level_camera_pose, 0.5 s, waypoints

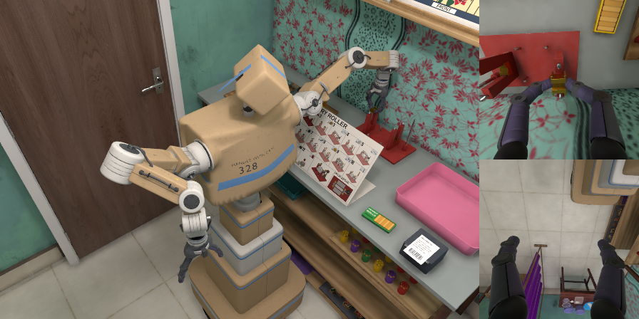R -138 1116 677, 0 100 0, 80 0 60, 126, tips 0 -74 146, 0 74 147. L 638 1188 1580, 0 100 0, -59 1 81, 16, tips 0 16 145, 0 -16 146. Base. Camera 1345, -1 69 72, 100 2 0
R465779419500600500580500560126t500500500i500500500 L659797645500600500441501581016t500500500i500500500 B500500500

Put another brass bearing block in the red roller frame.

L660806645500600499441501581001t500469482i500546469
